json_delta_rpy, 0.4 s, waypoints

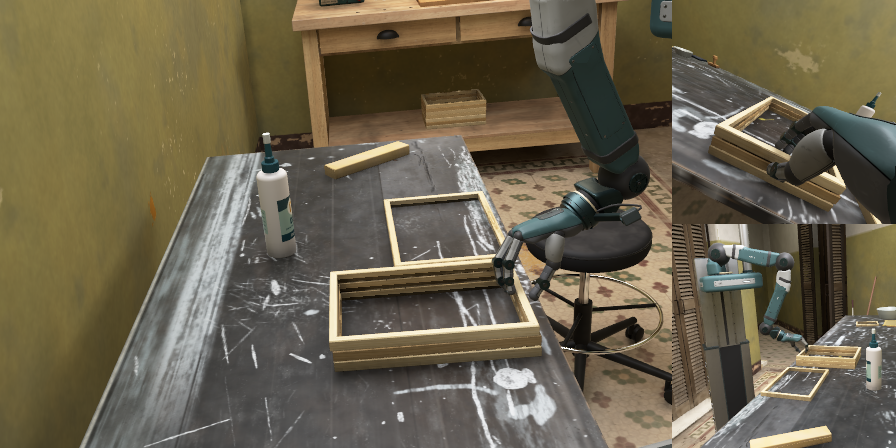R 222 364 54, -2 48 -88, 70 63 32, 23, tips 15 28 125, 21 65 126, 4 66 125. Camera -343 1260 668, 67 -61 -42, -71 -70 -9

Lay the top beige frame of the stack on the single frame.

{"arm": {"position": {"x": -0.1, "y": 0.1, "z": -0.1}, "rotation": {"roll": -0.1, "pitch": -0.1, "yaw": -0.1}, "grip": 0.08, "thumb": {"thumb_x": 0.1, "thumb_y": 9.6, "thumb_z": 0.1}, "index": {"index_x": 0.0, "index_y": -3.1, "index_z": -0.3}, "middle": {"middle_x": 0.0, "middle_y": -9.0, "middle_z": 0.1}}}
